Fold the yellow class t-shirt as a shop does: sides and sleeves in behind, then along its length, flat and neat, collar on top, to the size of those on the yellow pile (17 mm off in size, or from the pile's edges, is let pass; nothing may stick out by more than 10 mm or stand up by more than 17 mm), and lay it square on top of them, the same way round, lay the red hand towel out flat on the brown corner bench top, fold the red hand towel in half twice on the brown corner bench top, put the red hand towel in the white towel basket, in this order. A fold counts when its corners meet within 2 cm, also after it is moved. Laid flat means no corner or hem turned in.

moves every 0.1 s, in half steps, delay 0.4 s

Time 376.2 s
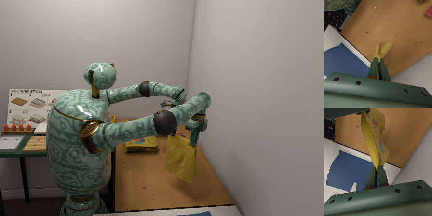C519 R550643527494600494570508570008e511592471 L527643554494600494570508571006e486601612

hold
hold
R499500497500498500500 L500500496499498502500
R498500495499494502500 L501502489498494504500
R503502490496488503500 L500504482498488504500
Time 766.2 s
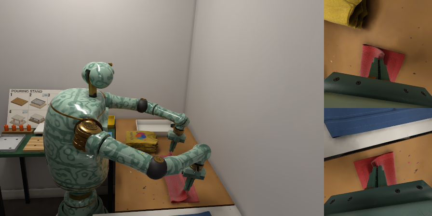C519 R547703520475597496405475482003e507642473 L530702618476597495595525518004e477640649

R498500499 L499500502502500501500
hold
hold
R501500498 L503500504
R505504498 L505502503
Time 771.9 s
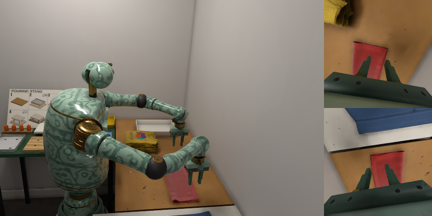C519 R556694521500600500404500472040e506639468 L539692621500600500599500517040e475633654

R497506496502476501500 L496484503501510498500
R495508497502472501500 L496484503500512500500
R495508497503470499500 L497486501500512500500
R495510497503470499500 L497484501501512498500
R495510497503468499504 L496482503501514498500
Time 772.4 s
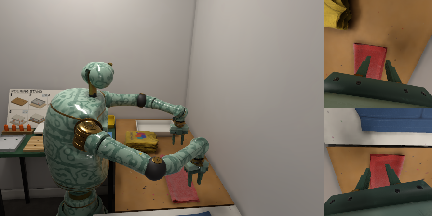C519 R555695520499600502411500455043e506639467 L539689621501600500600499510043e475632655

R496510496503466499500 L496480504499514497500
R496510496503464499500 L496480503499514497503
R493510496503464499500 L496480503501514498500
R493510496504464497503 L496480503500514500500
R496510496504464497500 L496480503500516500500
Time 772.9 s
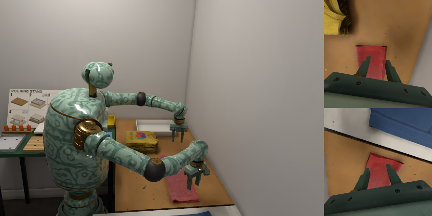C519 R554698520499600504426502433047e505639466 L538685622502600501600498499043e474631655

R496510496504462497500 L496480503501516498500
R496510496503464499500 L496480503501514498500
R495510497503466499500 L496480503501514498503
R495510497504466497500 L496480503501514498500
R495510497504466497504 L496480503501514498500
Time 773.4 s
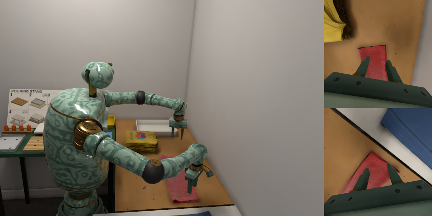C519 R553701519499600507457506410050e504640463 L537680623503600500599497483046e473629657

R496508496504468497500 L496482503500514500500
R496508496504470497503 L496484503500512500500
R495508497504472497500 L496486503501510498500
R495506497502474496500 L497486501501510498500
R497506496502478496500 L499486502500510500500
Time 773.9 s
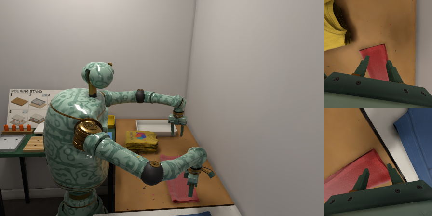C519 R552704518498600509487509401054e503640461 L537675623504600500595496470049e473627659

R496506498503482499500 L499488502500508500500
R496504498503484499500 L497490501501506498500
R498502499501486498500 L497492501501506498500
R498502499500490500500 L497494501
R498502499500494500500 L499496502500502500500
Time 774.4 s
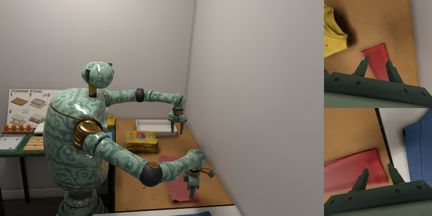C519 R551706517498599511509511401055e502641460 L536672624505600500592496462049e472626659

hold
L498498499
hold
hold
R498498499
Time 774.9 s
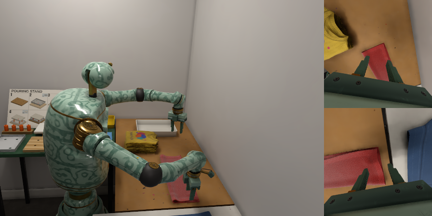C519 R551707517497599512519512403055e502641459 L536670624505600501591495459049e472625660

R498498495500502500500 B500501501
R497498487 B501501504
R495498479500502500500 B501502507
R492500471500504500500 B501503510
R488500465500506500500 B502505513
R488498461500506500500 B502506515
R489498454500506500500 B503506517
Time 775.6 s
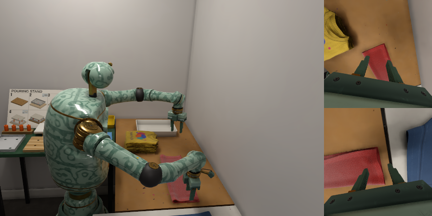C519 R551707516498599512518512402055e502641459 L535670626505600501591495460049e471625661

R486498446500508500500 B503506519
R485500441500508500500 B503507521
R483500440500508500500 B503508521
R482498442500510500500 B503508522
R484498438500510500500 B503508523
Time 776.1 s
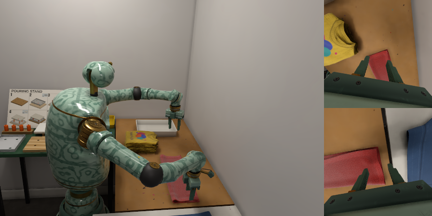C519 R551707517498599512518512402055e503640458 L532670636505600501593495464049e466625666

R485500437500508500500 B503508523
R484500438500508500500 B503508522
R484500443499508502500 B503507522
R486500444499508502500 B503507521
R486500446500508500500 B503507519
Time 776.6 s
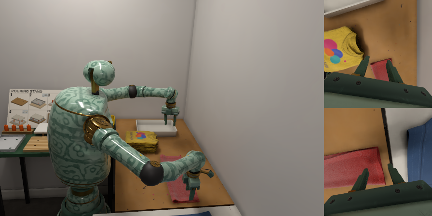C519 R550707517498599512518512402055e503638458 L524670652505600502596495473049e455625677

R487498454500508500500 B503506517
R487498458500506500500 B502505516
R491500464500504500500 B502504513
R494500472500504500500 B502504510
R495500479 B501503507
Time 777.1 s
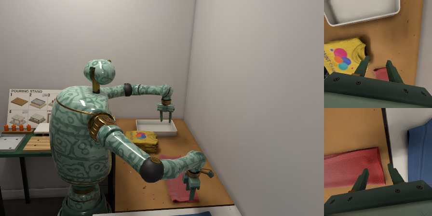C519 R550707517498599512518512402055e503635459 L516670665505600502598495481049e446625685

R496500489 B500501504
hold
hold
hold
hold
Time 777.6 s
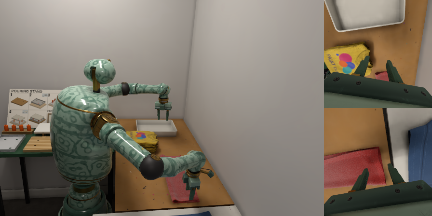C519 R550707517498599512519512402055e503634461 L513670671505600502599495484049e442625688

R498498499
hold
hold
hold
R500502500
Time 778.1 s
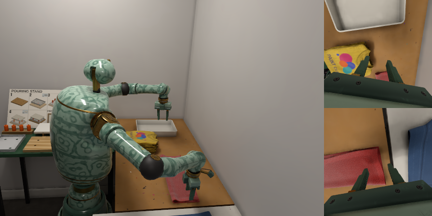C519 R550707517498599512519512403055e503634460 L513670670505600502599495484049e441625688

R498506499
R498510499
R497514501
R497518501
R498520499500500500497
R500522500
R499522502
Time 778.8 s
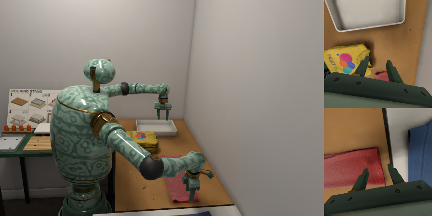C519 R550708517498599512519512403055e503634461 L513670670505600502599495484049e441625688

R497518501503500499500
R498516499
R498512499
R500506500
R500504500
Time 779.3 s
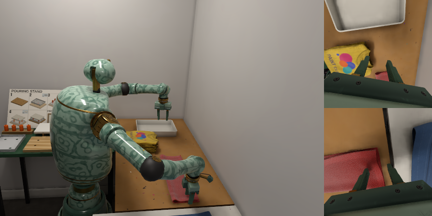C519 R550714517497599512519512403052e503636462 L513670670505600502599495484049e441625688

hold
hold
R499504502500500500494
R498504504500500500489
R499504506
R499502506502500501495
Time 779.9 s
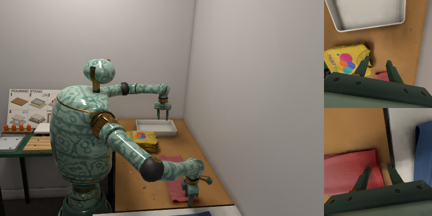C519 R550717517498599513519513403051e503637462 L513670670505600502599495484049e441625688

R498502508504500500500
R498502508504500500495
R496502507504500500500
R497502505506500501495
R497502505
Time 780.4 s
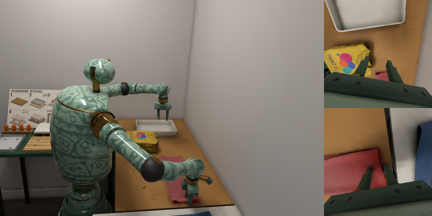C519 R550717518497599513518513403036e503637462 L513670670505600502599495484049e442625688

R497502505506500501495
R498502508508500502500
R500500504508500502496
R499502506508500502500
R499502506510500503495
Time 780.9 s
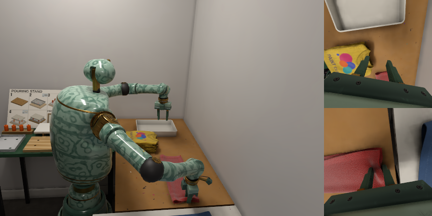C519 R549717520497598518518518403021e503637462 L513670670505600502599495484049e441625688

R496502507513500502500
R497500505513500502493
R496502507508500502493
R497500505502500501495
R498500504500500500495
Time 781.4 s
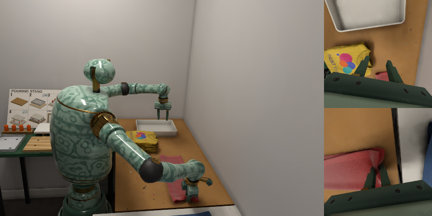C519 R549717521495597525518525405014e502638461 L513670670505600502599495484049e441625688

hold
hold
hold
hold
hold
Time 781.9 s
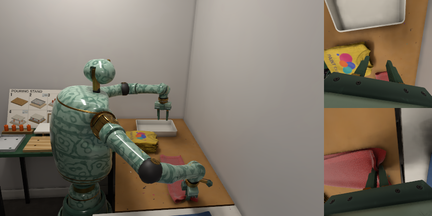C519 R549716522494595530517531406008e502638460 L513670670505600502599495484049e441625688

R499498502
R499494506
R497488510
R498482513498498499500
R497476514
R496472518498500499500
R495470520
R496470522497500501500
R496472521496500500500
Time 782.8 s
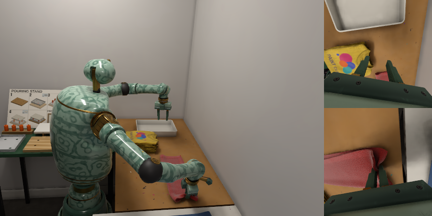C519 R549714524495595530518530406008e502637461 L513670670505600502599495484049e441625688

R496472521
R496472521498500499500
R496472522496500500500
R495472524
R494472526496500500500
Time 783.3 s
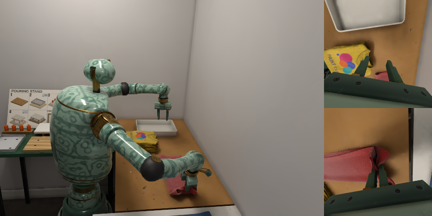C519 R548706530495596527518528406008e504636462 L513670670505600502599495484049e441625688

R496470527494500499500
R495470529494500499500
R495472529495498497500
R494472530495498497500
R494472530494500499500
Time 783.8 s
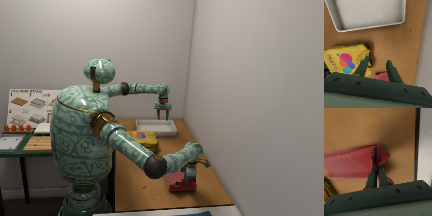C519 R547699536495597525518525405008e506635465 L513670670505600502599495484049e442625688

R496472531494500499500
R494474530494500499500
R494476530492500498500
R494476530492498498500
R494476530492498498500
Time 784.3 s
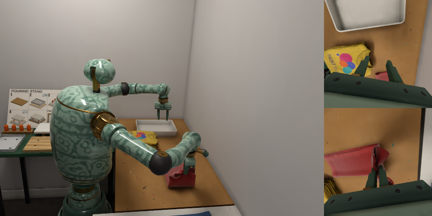C519 R545691545497598519519519404008e512634472 L513670670505600502599495484049e441625688

R494478530492500498500
R496478531492500498500
R495478533492500498500
R493478532492500498500
R493480532490500497500
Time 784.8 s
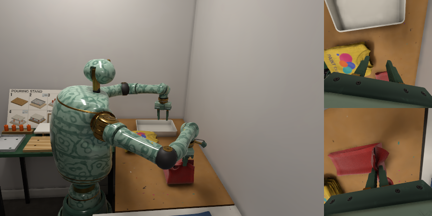C519 R544685553498599512520512403008e517632480 L513670670505600502599495484049e442625688

R494484530489500499500
R494488530491500500500
R496492531492498498500
R495498529492498498500
R495500529492500498500
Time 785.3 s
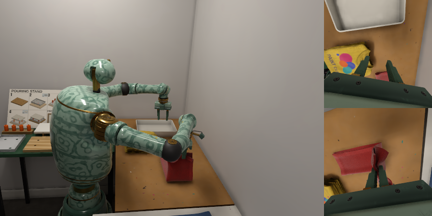C519 R543680561499600505520505402008e521629489 L513670670505600502599495484049e442625688

R495504529492500498500
R495508529492500498500
R496510527492500498500
R496512527493500496500
R496512527493500496500
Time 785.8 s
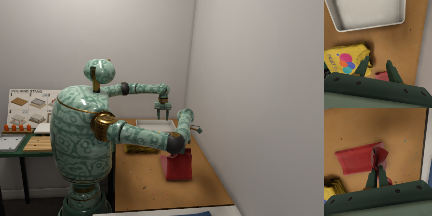C519 R541679570500600497520497402007e525626502 L513670670505600502599495484049e441625688

R494514526492498498500
R495514524494498499500
R495514524494500499500
R495516524494500499500
R497516525495500497500
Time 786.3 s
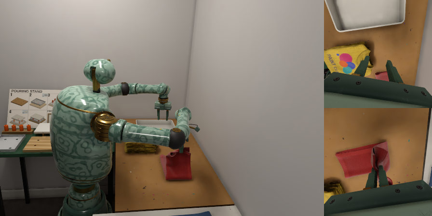C519 R540682577502600490520490403007e526627511 L513670670505600502599495484049e442625688

R496518527495500497500
R494522526494500499500
R494524526494498499500
R494524526494498499500
R495522524495500497500
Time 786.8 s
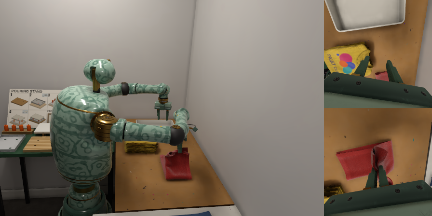C519 R539687585503599484521484404007e526628523 L513670670505600502599495484049e442625688

R496522522495500497500
R497518519
R497516514496500498500
R497512510
R496506507
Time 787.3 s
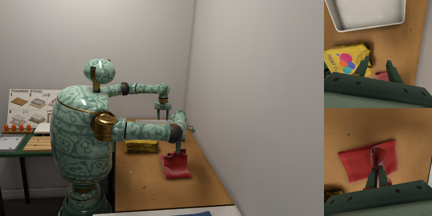C519 R538693591504598479521479405007e524630531 L513670670505600502599495484049e441625688

R498502504
hold
hold
R500498500497500501500
hold
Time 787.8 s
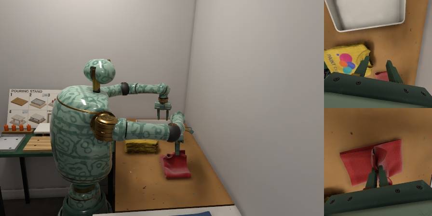C519 R537697595505597477521476405007e523632537 L513670670505600502599495484049e441625688

R498498499
hold
R499500502
R498500508
R496500513
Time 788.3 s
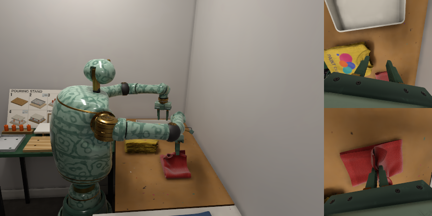C519 R537697595504597476521475405007e522632538 L513670670505600502599495484049e441625688

R496500518
R495500520498500499500
R495502520
R496502521498500499500
R496502518498502499500
R496504516
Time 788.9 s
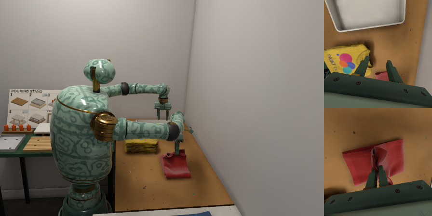C519 R537697598504597476521475405007e522632541 L513670670505600502599495484049e441625688

R496510512498500499500
R496514512
R498516513499500497500
R498516513
R497516510498502499500
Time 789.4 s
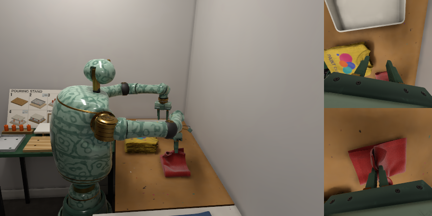C519 R536698603504597474520474406007e519633547 L513670670505600502599495484049e441625688

R497512505
R497508505
hold
hold
hold
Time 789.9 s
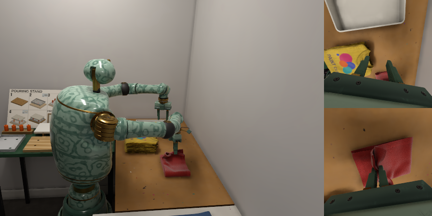C519 R535703606505596473519473406007e516636552 L513670670505600502599495484049e441625688

hold
R497498501
R498500504
R498500508
R497502510
R496502512
R496502512
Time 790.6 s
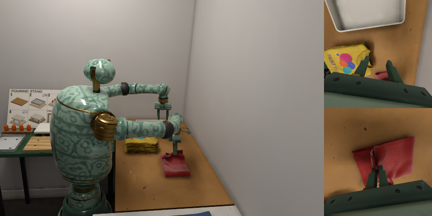C519 R535704607505596473519473406007e516636553 L513670670505600502599495484049e441625688

R496502512
R497504510
R498506508498500499500
R497508505
R497512505
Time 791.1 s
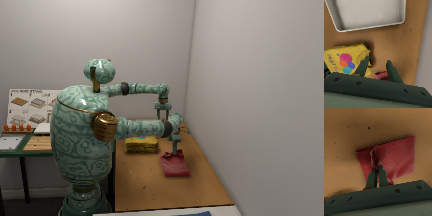C519 R534705611505596473519473406007e513637557 L513670670505600502599495484049e441625688

R497516505498500499500
R497516505
R498514504498500499500
R499512502
R499508502
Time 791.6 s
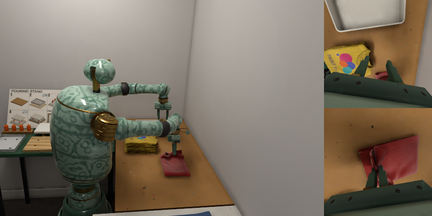C519 R534707612505596472519472406007e511638559 L513670670505600502599495484049e441625688

hold
hold
hold
hold
R499498502502500501507
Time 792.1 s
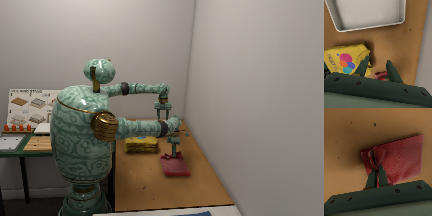C519 R534711613505596471519471406007e508640562 L513670670505600502599495484049e441625688

R497496505504500502500
R496496507506500501512
R498496508509500500500
R498494508508500502511
R497494510508500502500
R497494510508500502506
R497494510506500501500
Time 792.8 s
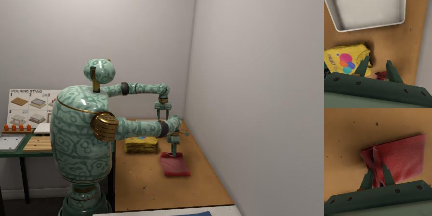C519 R534710615505597475520475405027e509640562 L513670670505600502599495484049e441625688

R497494510506500501500
R497492510506500501500
R497492505504500500504
R497492505504500500500
R497490505
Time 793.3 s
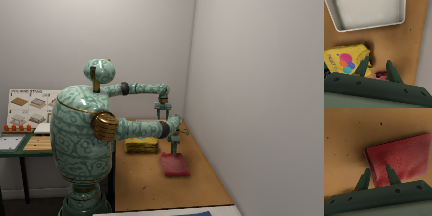C519 R533709618503598482520482404044e510640560 L513670670505600502599495484049e441625688

R497492505502500501500
R498494504502500501500
hold
hold
hold
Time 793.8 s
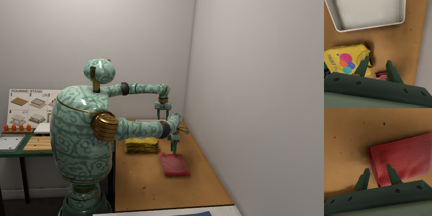C519 R533707619503599485520485403048e511640559 L513670670505600502599495484049e441625688

R495494497503500499496
R490486493506502501489
R485480486510502503500
R479478483510502503493
R476480481510502503500
R474484480510500503497
